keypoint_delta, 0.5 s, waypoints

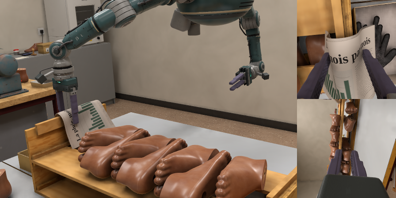R 337 408 1595, -66 17 -73, 12 99 13, 16. L -289 380 1191, 0 100 0, -75 0 66, 58. Camera 585, -2 27 96, 100 7 0

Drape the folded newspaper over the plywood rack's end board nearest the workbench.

R500500500500500500500500500 L500500500514500488487500512
